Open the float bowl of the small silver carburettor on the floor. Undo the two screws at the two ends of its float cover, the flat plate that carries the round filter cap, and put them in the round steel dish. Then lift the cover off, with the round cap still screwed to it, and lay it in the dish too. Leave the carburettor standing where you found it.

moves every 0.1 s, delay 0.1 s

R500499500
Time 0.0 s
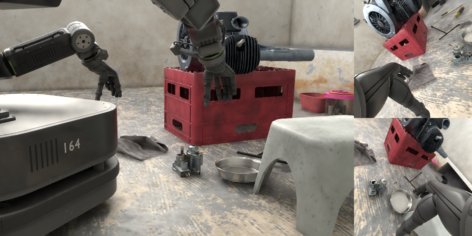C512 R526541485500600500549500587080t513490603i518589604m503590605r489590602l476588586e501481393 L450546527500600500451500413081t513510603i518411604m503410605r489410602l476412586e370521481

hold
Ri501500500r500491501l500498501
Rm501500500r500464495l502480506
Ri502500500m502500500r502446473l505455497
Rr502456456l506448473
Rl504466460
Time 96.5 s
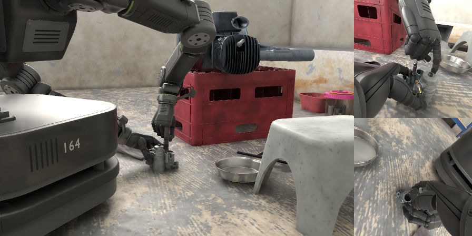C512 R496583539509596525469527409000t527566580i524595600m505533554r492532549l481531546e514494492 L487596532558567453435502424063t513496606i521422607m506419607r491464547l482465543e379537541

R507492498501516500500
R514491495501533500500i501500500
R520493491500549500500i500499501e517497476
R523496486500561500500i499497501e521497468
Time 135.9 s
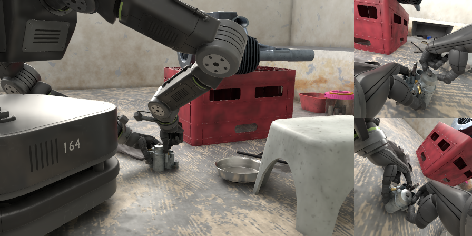C512 R495589525500600500521500598001t514528591i515546592m506536562r492534556l482533550e525508447 L487596532558567452435501424062t512496606i520423607m505419607r491464547l482465543e379537541

Rt501504499i501498498m500500499r500500499l501500499
Rm500500497r500500497l501500498
Rt501505498i501497498
Rt500503499i500498499m500500497l500500498
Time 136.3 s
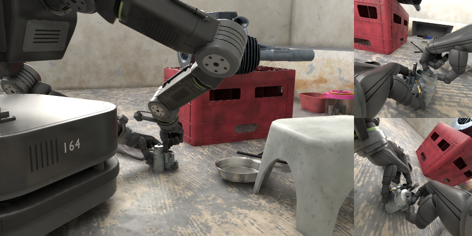C512 R495589525500600500521500598000t515529590i516545591m506536560r492534554l482533548e525508447 L487596532558567452435501424062t511496606i520423607m505419607r491464547l482465543e379537541

Rm500500498r500500498
Rm500500498l500501498
Rr500501498
Lt503477500
Rm500501499
Rr499501499
R500499500l500501499
R500498500
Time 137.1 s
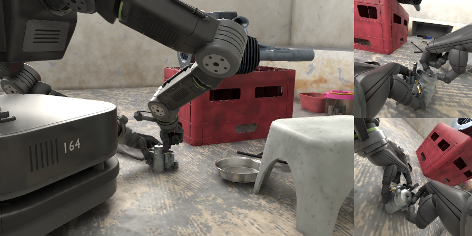C512 R495589525500600500521500598000t514529590i516545591m506537556r492535550l482534546e525508447 L487596532558566452435501424062t512496606i520422607m505419607r491464547l482465543e379537541

R500497500
R499495500
R499494500
R499494500
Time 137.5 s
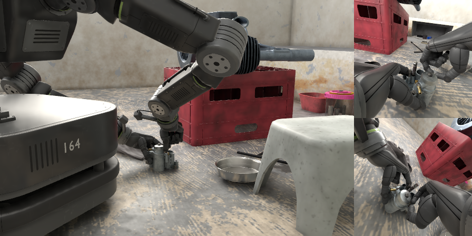C512 R495588525500600500521500598000t514530590i516545591m506537556r491535550l482535545e526507447 L487596532558566452435501424062t512496606i520422607m505419607r491464547l482465543e379537541

Rt501503498i501497499m500500499
R500497500
Ri500497499
Rt500503499
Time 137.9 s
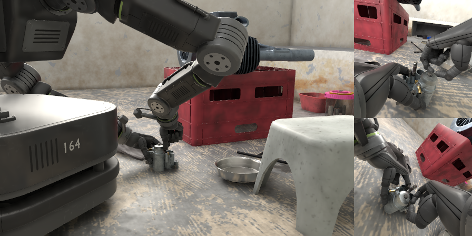C512 R495587525500600500521500598000t515530590i516545592m506537555r491535550l482535545e526507446 L487596532558566452435501424062t512496606i520422607m505419607r491464547l482465543e379537541

hold
hold
R500497500
R500495500 Lt504477500i499513501m499521497
